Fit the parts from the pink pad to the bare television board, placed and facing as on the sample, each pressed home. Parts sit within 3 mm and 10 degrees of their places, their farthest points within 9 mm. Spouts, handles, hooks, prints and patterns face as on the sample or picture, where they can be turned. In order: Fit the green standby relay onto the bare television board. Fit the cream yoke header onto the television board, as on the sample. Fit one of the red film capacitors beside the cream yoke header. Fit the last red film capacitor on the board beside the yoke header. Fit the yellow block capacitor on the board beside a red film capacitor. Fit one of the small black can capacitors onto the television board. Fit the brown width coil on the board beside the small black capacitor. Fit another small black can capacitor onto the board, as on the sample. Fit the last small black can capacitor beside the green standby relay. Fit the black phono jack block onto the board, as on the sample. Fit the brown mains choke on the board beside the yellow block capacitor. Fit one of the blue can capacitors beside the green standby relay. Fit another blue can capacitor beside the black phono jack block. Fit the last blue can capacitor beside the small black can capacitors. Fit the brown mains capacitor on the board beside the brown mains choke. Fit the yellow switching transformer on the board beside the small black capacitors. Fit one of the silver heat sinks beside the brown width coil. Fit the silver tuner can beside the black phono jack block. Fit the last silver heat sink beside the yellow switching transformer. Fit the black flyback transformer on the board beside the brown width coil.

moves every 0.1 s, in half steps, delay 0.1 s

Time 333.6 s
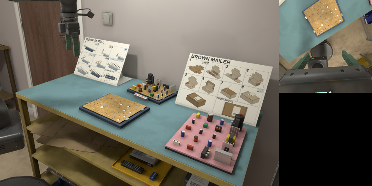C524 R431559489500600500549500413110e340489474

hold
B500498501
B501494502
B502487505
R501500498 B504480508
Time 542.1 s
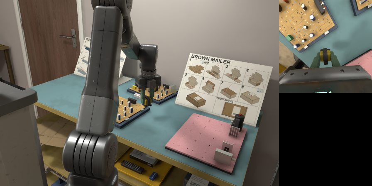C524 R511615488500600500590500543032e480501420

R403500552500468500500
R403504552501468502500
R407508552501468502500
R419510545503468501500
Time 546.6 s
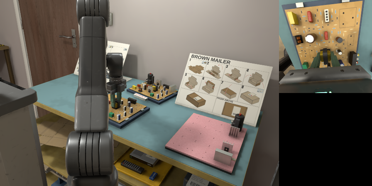C524 R475631508500600500561500579032e465511438

hold
hold
R504492495
R511480491500504500500
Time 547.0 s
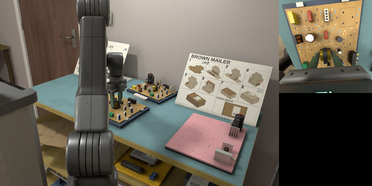C524 R476630507500600500561500579043e465511437

R530462476500512500500
R552446458500522500500
R571450443500528500510
R582472434500532500500
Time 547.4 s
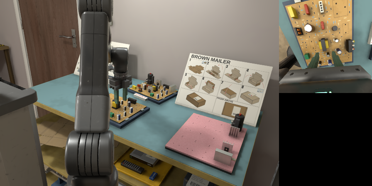C524 R485621500500600500571500570043e470505428

R586490429500532500500
R588496428500532500500
R587498426500532500500
R587500426500532500500
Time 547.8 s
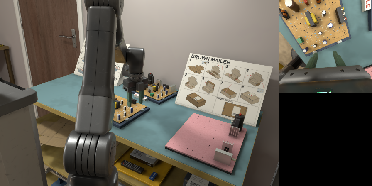C524 R502619487500600500584500554053e476501422

R586500425499532498500
R586498425499532498500
R585498427499532498500
R585498427500532500500
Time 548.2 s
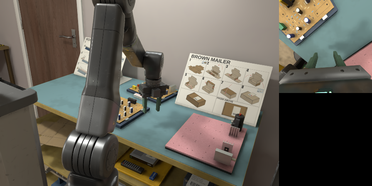C524 R520620471500600501595500532053e483498414

R587500426500534500500
R588500428499534498500
R589498430499532498500
R588498433499532498500
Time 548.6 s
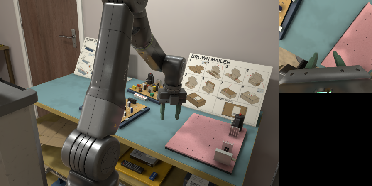C524 R539620456500600501600500508053e491497408

R591500433499532498500
R592500435497532499500
R593500437498532501500
R593500441500532500500
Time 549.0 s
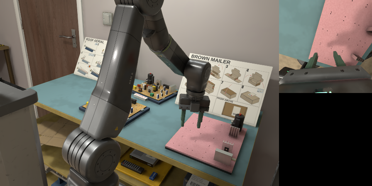C524 R558620442500600500599500484053e500498405

R595502445499532498500
R596506446499532498500
R590510452499532498500
R577512462499532498500
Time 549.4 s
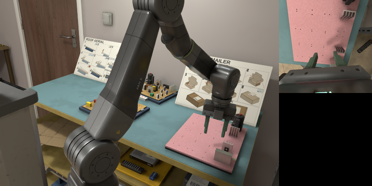C524 R581621429499600500591501458053e515503403

R557512474499526498500
R530508485500518500500
R512504493
R502498499501502497500
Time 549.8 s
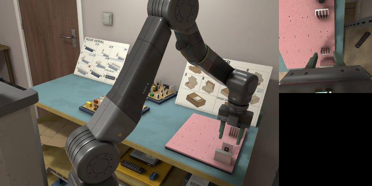C524 R590623426499600500584501446053e521506403

R497498499
hold
R498498501500500500500
R498498501
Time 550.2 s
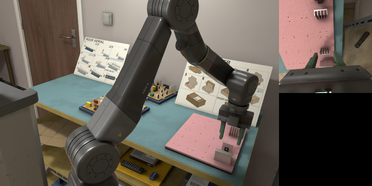C524 R590623426500600500584500446053e521506403

hold
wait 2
R494498501
hold
hold
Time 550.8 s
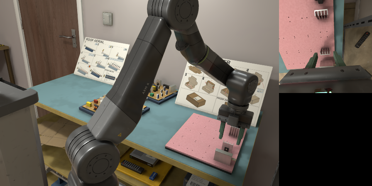C524 R589623426500600500584500446053e521506403

hold
R497508499
R497518499
R497528499
R496532498
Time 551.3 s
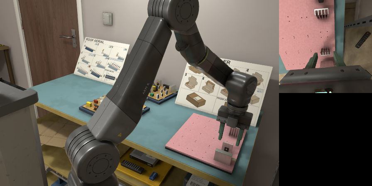C524 R589625426500600500584500446053e521507404

R496526498
R497514499
hold
hold
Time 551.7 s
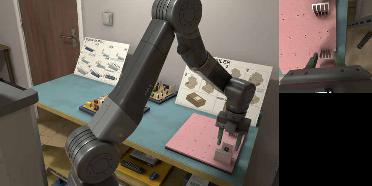C524 R589631426500600500584500446053e524509405

R497498499500500500493
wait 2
R499498498
hold
R497498499500500500493
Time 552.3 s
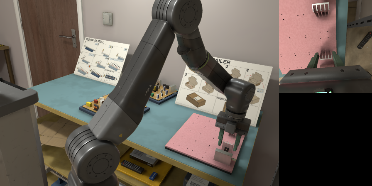C524 R589631426500600500584500446046e524509405

hold
R497498499500500500493
hold
R497498499500500500493
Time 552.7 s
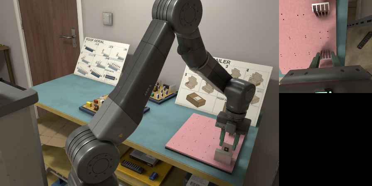C524 R589631426500600500584500446036e524509405

hold
R497498499500500500493
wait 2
R497486499
R496472500
R489446509
R479430519
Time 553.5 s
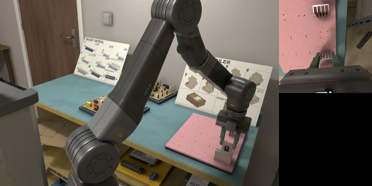C524 R589627426499600500584500446036e521507404

R456440540
R437462560
R424484572
R420494574500502500500
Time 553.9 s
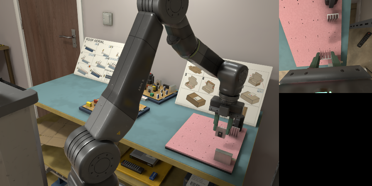C524 R581617434500600500584500446036e513503404

R420498577
R420498577
R420498577
R420500574502502499500
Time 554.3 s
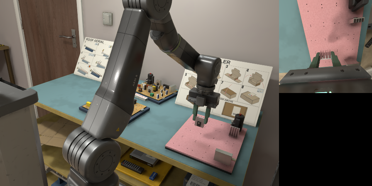C524 R562616453500600499584500445036e502501410

R420500574
R421498576501502502500
R421498576501502502500
R421498576501502502500
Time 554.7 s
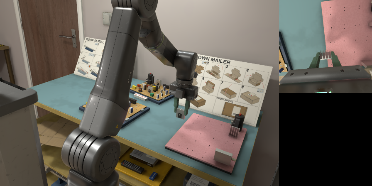C524 R545616469500600500583500444036e494501416

R420498574500504500500
R421498576
R420500574
R421498576503502501500
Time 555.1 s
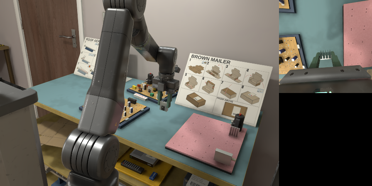C524 R529616485501600499582499442036e488503423

R421498576
R420498574501502502500
R420498574500502500500
R423498575500502500500
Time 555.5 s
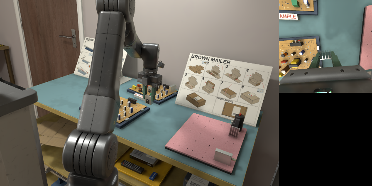C524 R512616502500600500581500441036e481507431

R423500575501502502500
R423500575
R423504575
R424508572
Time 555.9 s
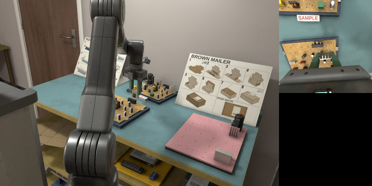C524 R497616516500600500580500440036e475512439

R434512562
R448512549
R469508530
R485504514
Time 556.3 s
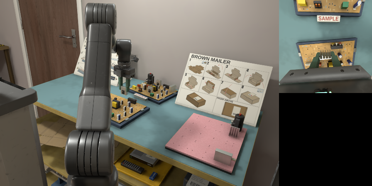C524 R483619530500600500580500440036e469520448

R495500503
hold
hold
hold
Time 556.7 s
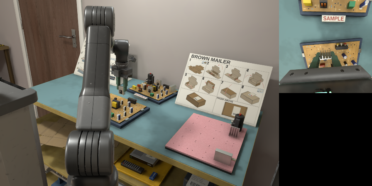C524 R481620532500600500580500440036e468521449

hold
R502498496
R504498495
hold
R502498496500502500500
hold
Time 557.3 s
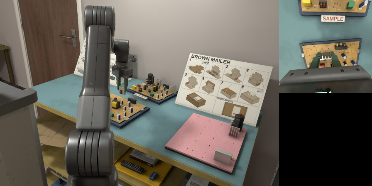C524 R481620532500600500580500440036e468521449

hold
R501506497
R499514498
R499524498
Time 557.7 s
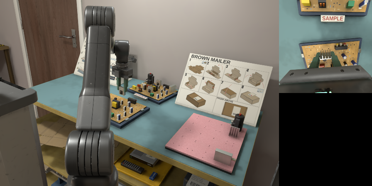C524 R481621532500600500579500439036e468522450

R499526498
R501522497
R501514497
R501510497
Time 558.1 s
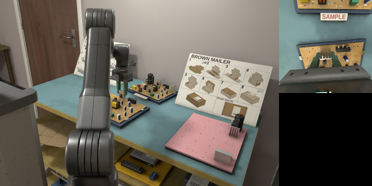C524 R481626532500600500579500439036e468523451

R501512497
R501516497
R501520497
R499530498
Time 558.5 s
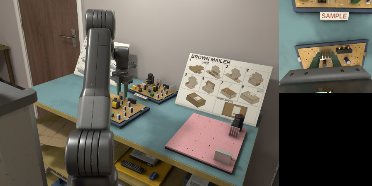C524 R481628532500600500579500439036e468524452

R499542498
R499546498
hold
R501536497
R501526497
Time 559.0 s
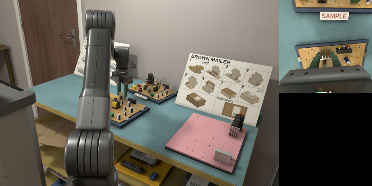C524 R481628532500600500579500439036e468525453

R501524497
R499522498
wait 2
R499510498
R499498498
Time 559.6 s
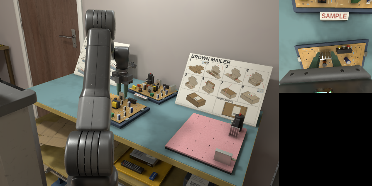C524 R481628532500600500579500439036e468525452

R499496498
hold
R499494498
hold
R499494498500500500511
hold
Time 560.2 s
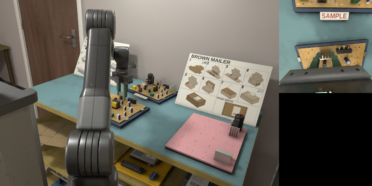C524 R481628532500600500579501439036e468524452

hold
hold
R502498496
R502488496
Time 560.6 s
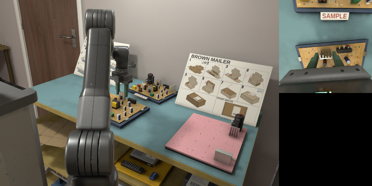C524 R481628532500600500579500439047e468524452

R501474497
R501460497
R505458493500502500493
R520472475500508500500
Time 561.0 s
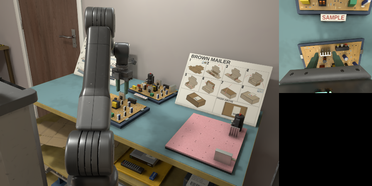C524 R481621531500600500579500439047e468521449

R537488456500516500500
R552498435500522500493
R563498422500526500500
R568498414500528500500
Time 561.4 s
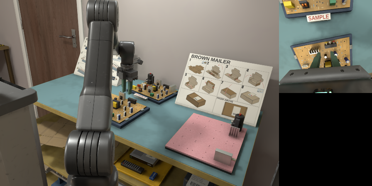C524 R490620522500600500571500430033e471516444

R570498413500530500500
R570498413499530498500
R570498413499530498500
R570498413500528500500
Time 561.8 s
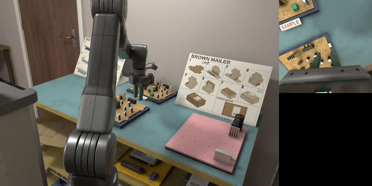C524 R505620504500600500554500416033e478508433

R570498413500528500500
R570498413499530498500
R568498414499530498500
R568500414500528500500
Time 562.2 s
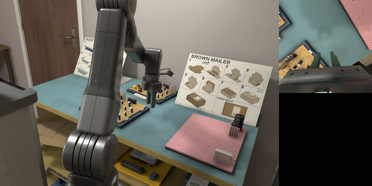C524 R520620485500600500535500406033e484503423

R568500414500528500500
R568498414499530498500
R568498414499530498500
R570498413500528500500
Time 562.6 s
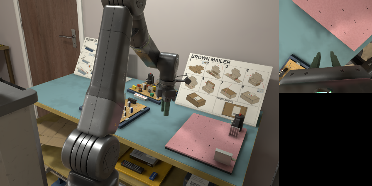C524 R536619465500600500511500401033e491499413

R570500413500528500500
R568500414499528498500
R566498415499530498500
R568498414497530499500
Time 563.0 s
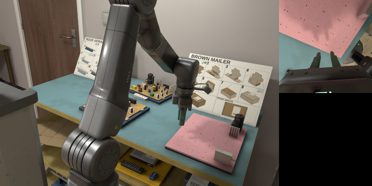C524 R551620447500600501490501401033e497498405

R568498414498528501500
R569500416500528500500
R569502416499530498500
R566504415499530498500
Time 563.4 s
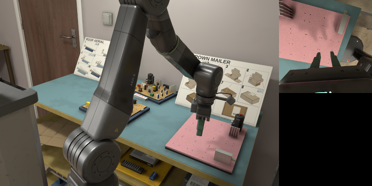C524 R564620431499600500471500404033e503498401

R564508419499528498500
R558512429499528498500
R546514443499526498500
R527510463499518498500
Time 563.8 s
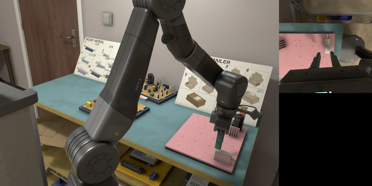C524 R577622415500600500452500412033e511500396

R512504481500510500500
R503502494
hold
hold
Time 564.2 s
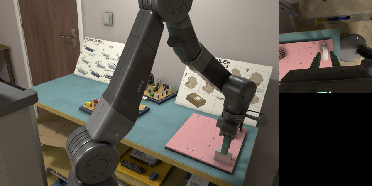C524 R580623411500600500446500416033e515501395

hold
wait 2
R495498503
hold
hold
